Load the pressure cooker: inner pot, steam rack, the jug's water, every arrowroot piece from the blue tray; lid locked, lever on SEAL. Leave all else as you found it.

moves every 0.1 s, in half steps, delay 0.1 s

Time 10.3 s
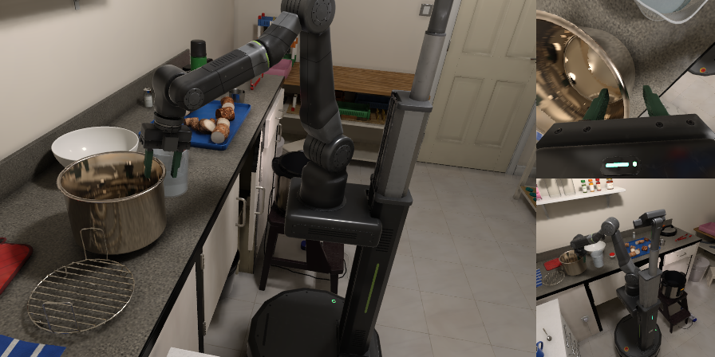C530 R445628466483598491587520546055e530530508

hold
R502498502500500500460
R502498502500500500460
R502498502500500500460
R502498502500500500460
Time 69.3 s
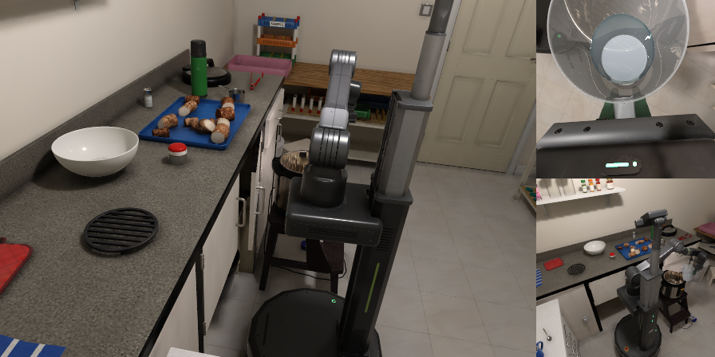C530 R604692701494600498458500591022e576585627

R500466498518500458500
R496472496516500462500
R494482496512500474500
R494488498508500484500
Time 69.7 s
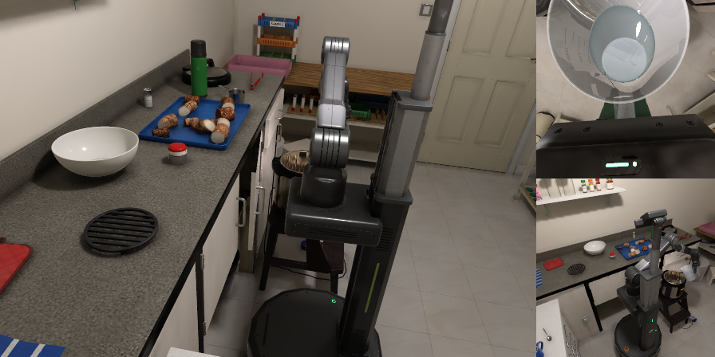C530 R605687701525596511459500591022e567576623

R496494496506500488500
R492494496506500488500
R492494494506500486500
R492492494506500486500
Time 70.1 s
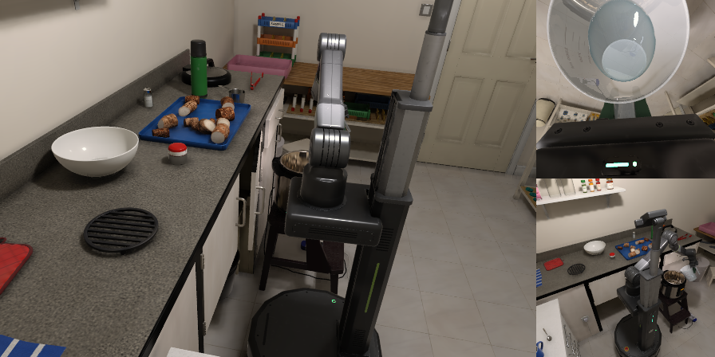C530 R604686701536592517459500591022e564574622

R492494494506500488500
R492494494504500488500
R492494494504500486500
R490494494506500486500
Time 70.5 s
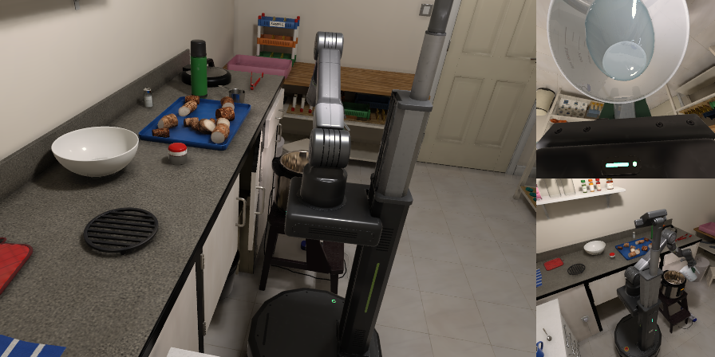C530 R603686700546586520459500591022e561574622

R492492492506498488500
R494490492506498488500
R494488492506500486500
R494488492506500486500
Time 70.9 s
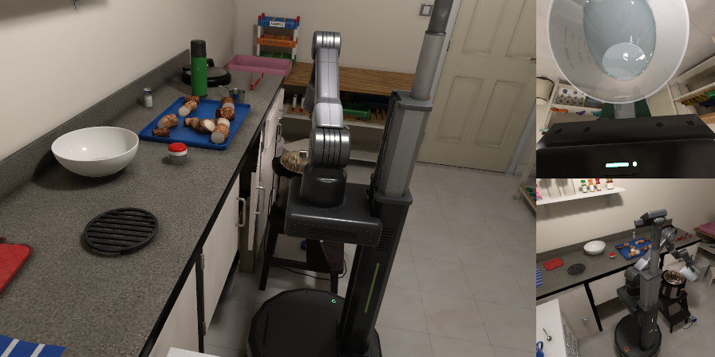C530 R601685699555580525458500591022e559573621

R494486492506500488500
R494486490506500488500
R492486490506500486500
R492486490506500486500
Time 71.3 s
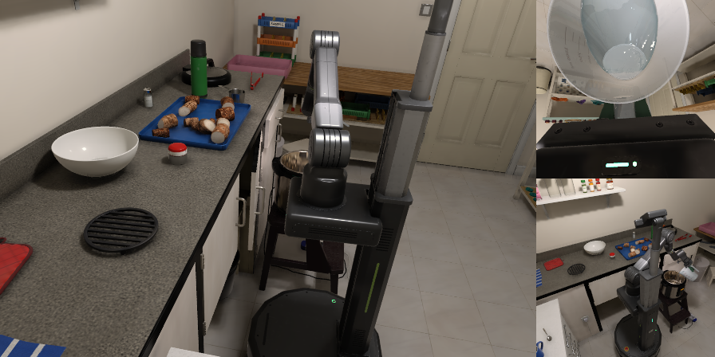C530 R600683698563572529458500591022e558573621

R492486492506500486500
R492486492506500486500
R492488490506500486500
R490488490506500486500
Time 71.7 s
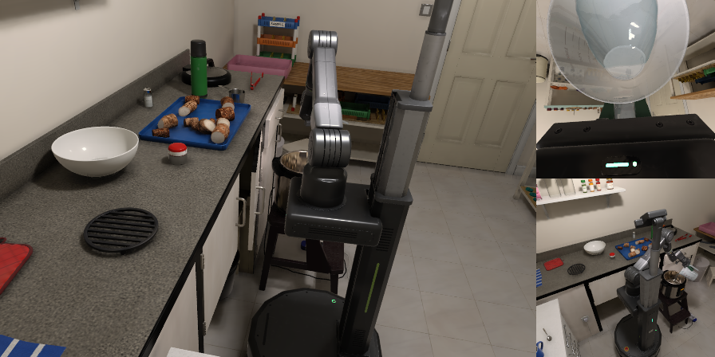C530 R599680697571563533458500591022e556573621

R490488490506500488500
R490486490506500486500
R490484490506500486500
R490484490506500486500
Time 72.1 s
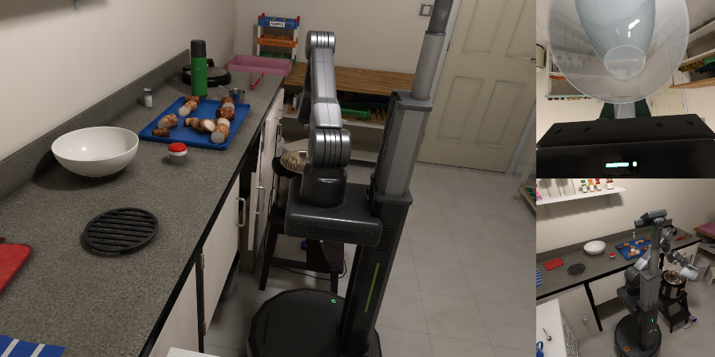C530 R597678695577553535458500591022e554573621

R490482490506500486500
R490482490506500486500
R488484490506500486500
R488484488508500486500
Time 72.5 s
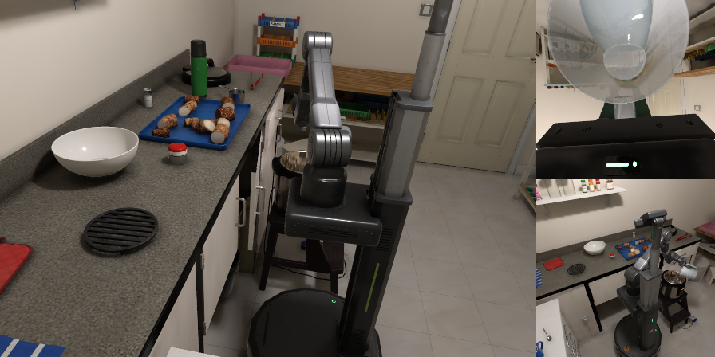C530 R595675693582543538458500591022e551574622

R488484488508502486500
R488486490506502486500
R486488490506500484500
R486488490506500484500
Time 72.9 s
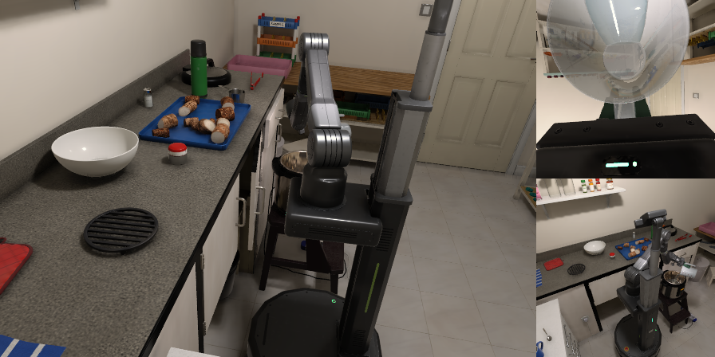C530 R592672692587531539459500591022e548576623

R484488490506500486500
R484490490508500486500
R482490490508500486500
R482492490506500486500
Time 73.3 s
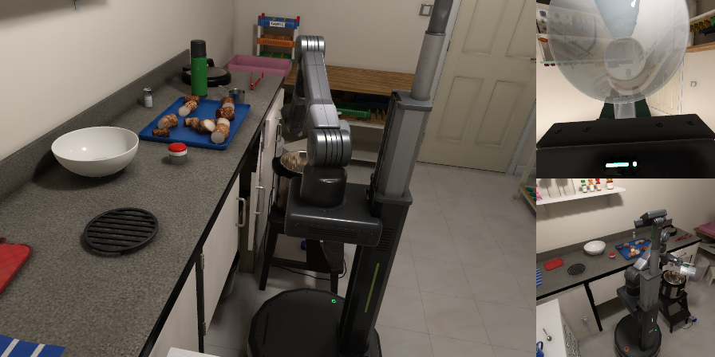C530 R589670690589519541459500591022e545579624

R486494492504500490500
R492496494502500494500
R498496496502500496500
hold
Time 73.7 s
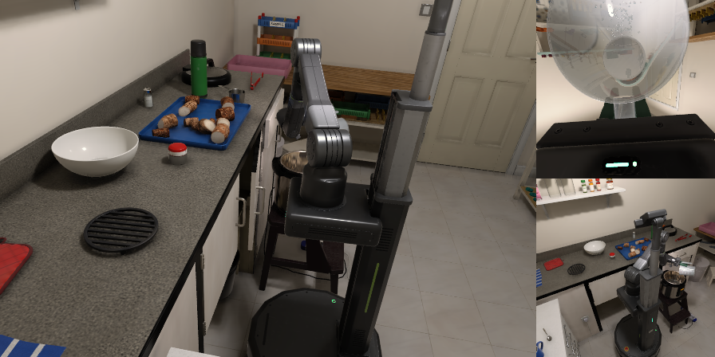C530 R586669689590513541459500591022e543581625

R500498498502500498500
R502498500500500500500
R510502504496500508500
R520506508494500516500
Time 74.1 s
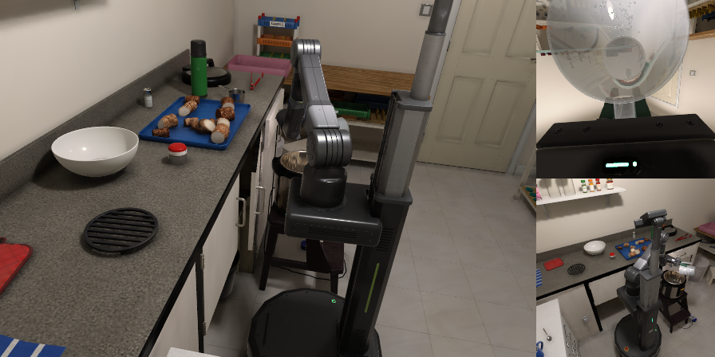C530 R587669689590513541458500591022e544581625

R530512512490500526500
R538522518484500534500
R538534520480500540500
R534540522480500544500
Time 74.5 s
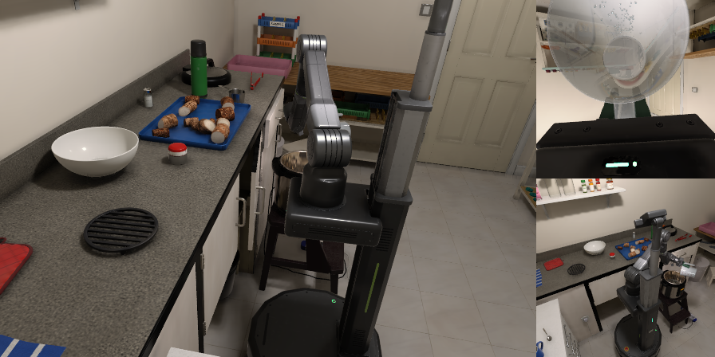C530 R594674693585536538459500591022e551575622

R528536522480500546500
R522526520482500542500
R516520514484500536500
R510518510488500528500
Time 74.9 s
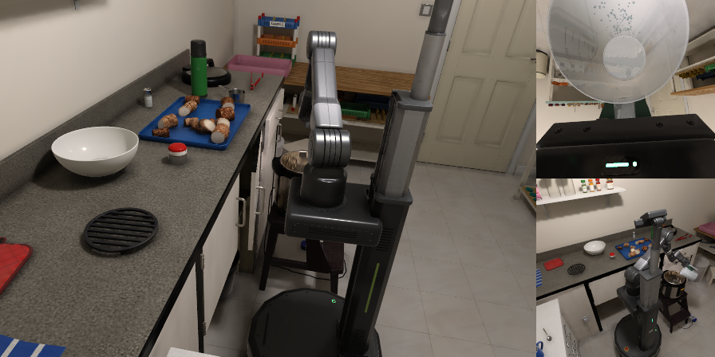C530 R600682698567567530459500591022e558573621

R504508504494500516500
R500502500
hold
hold
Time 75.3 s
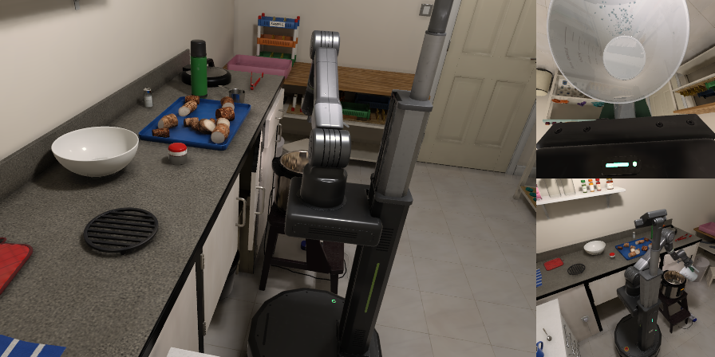C530 R601684699560575527459500591022e559573621

hold
hold
R498496496
R496496494
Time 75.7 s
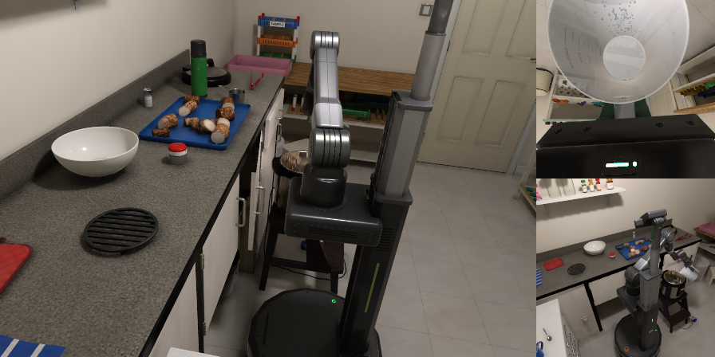C530 R601684699560575527459500591022e559573621

hold
hold
hold
hold
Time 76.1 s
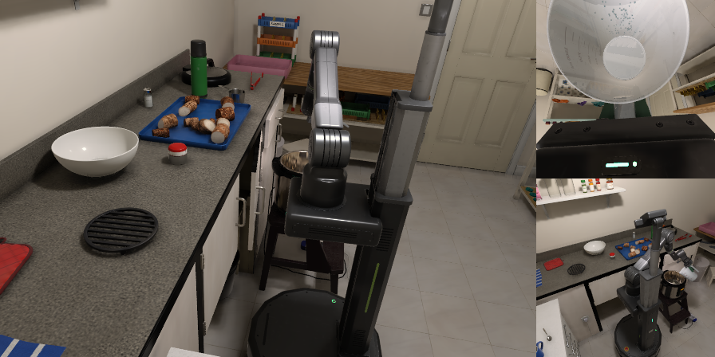C530 R600684698560575527459500591022e559573621

hold
hold
hold
hold
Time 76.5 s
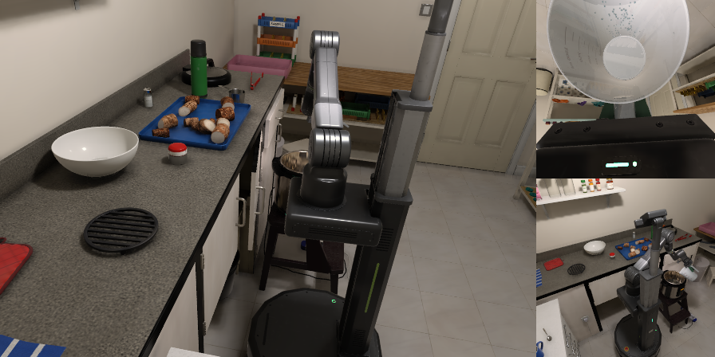C530 R600684698560575527459500591022e559573621

hold
hold
hold
hold
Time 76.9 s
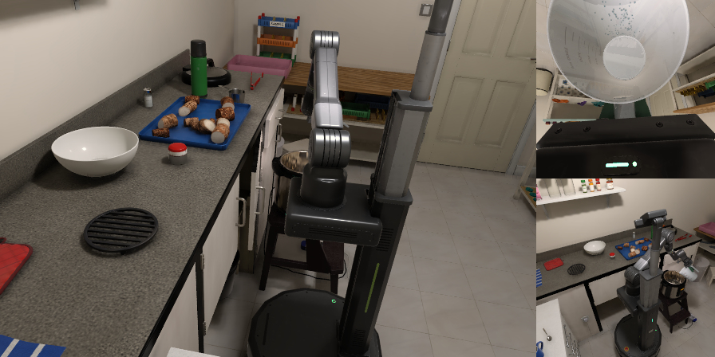C530 R600684698560575527459500591022e559573621

hold
hold
hold
hold
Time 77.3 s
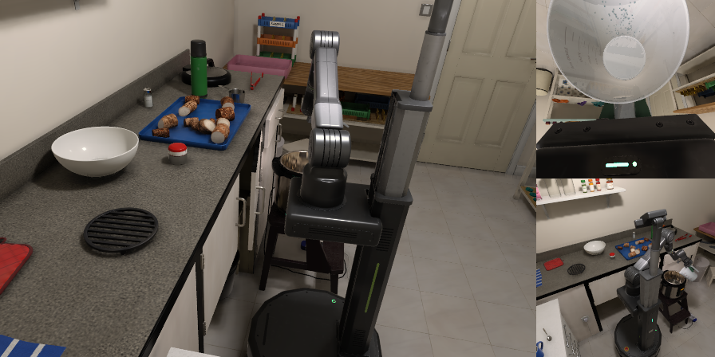C530 R600684698560575527459500591022e559573621

hold
hold
hold
hold
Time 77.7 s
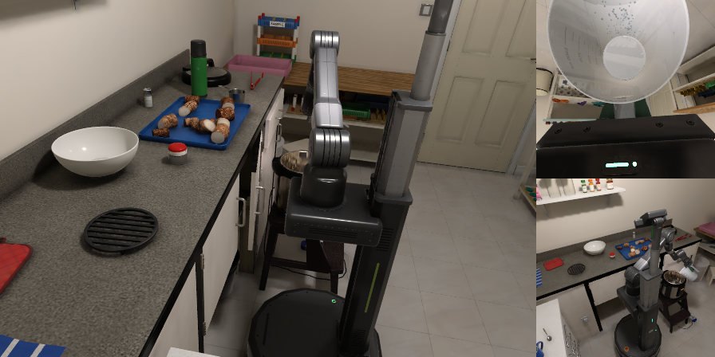C530 R600684698560575527459500591022e559573621

hold
hold
hold
hold
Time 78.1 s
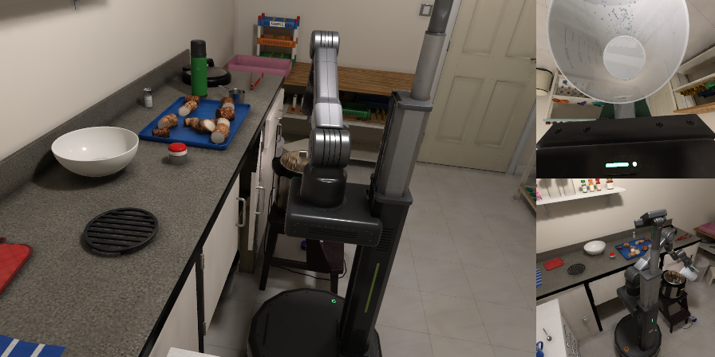C530 R600684698560575527459500591022e559573621

hold
hold
hold
hold
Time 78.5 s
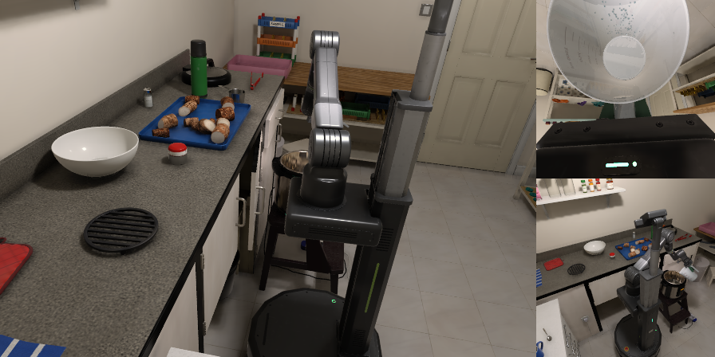C530 R600684698560575527459500591022e559573621

hold
hold
hold
hold
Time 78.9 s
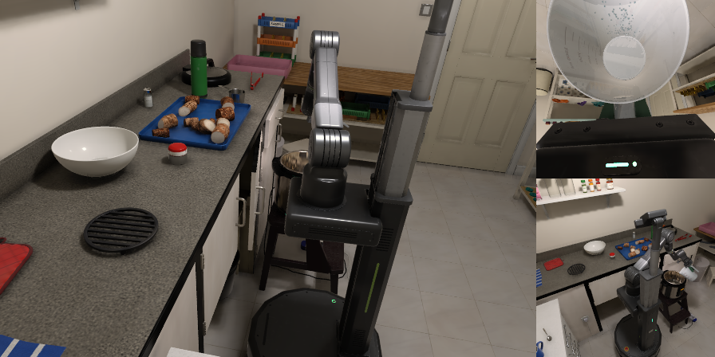C530 R600684698560575527459500591022e559573621

hold
hold
hold
hold
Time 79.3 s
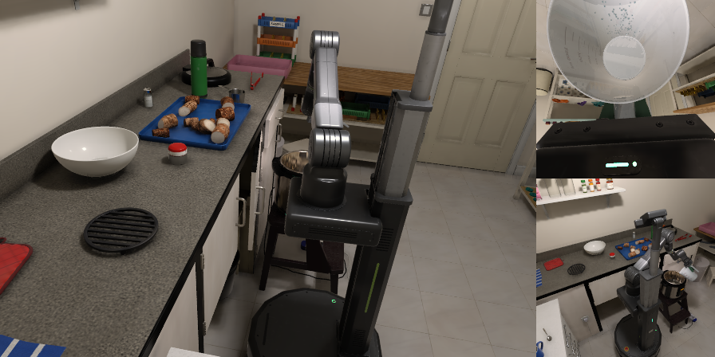C530 R600684698560575527459500591022e559573621

hold
hold
hold
hold
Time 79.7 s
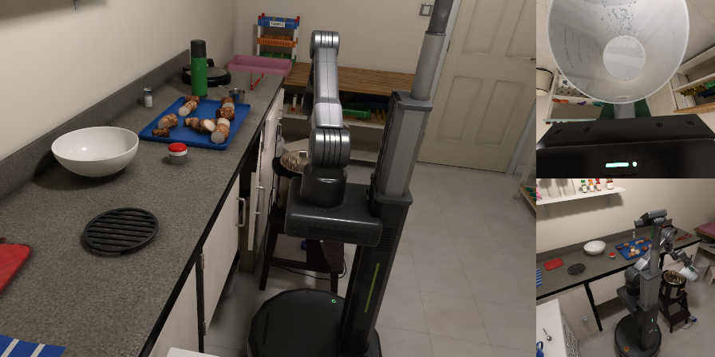C530 R600684698560575527459500591022e559573621

hold
hold
hold
hold
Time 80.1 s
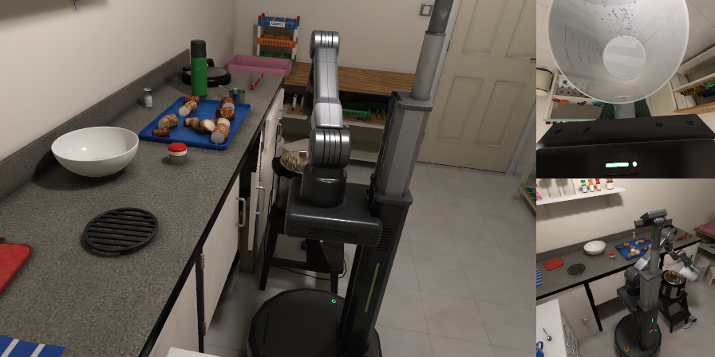C530 R600684698560575527459500591022e559573621

hold
hold
R484490482500496502500
R466480462498494504500
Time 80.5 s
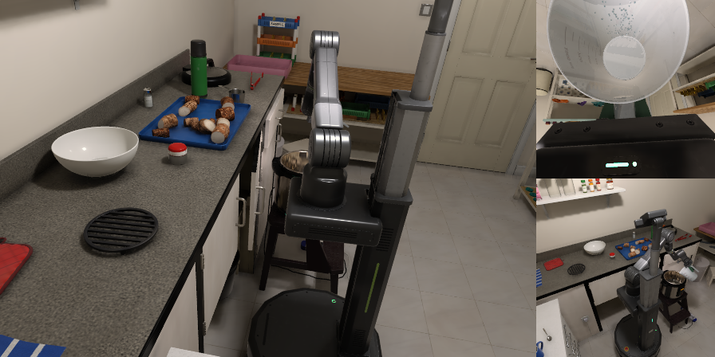C530 R600684698560575527458500591022e558571620

R446466442496490506500
R432460428496486508500
R424456418496482510500
R420456414492478512500
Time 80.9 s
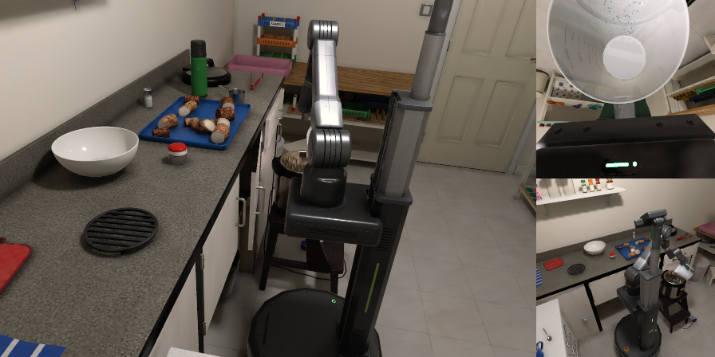C530 R587677685553579531450500587022e553557608

R418456414490476512500
R418454414490474512500
R418454412488470514500
R416454412486468514500
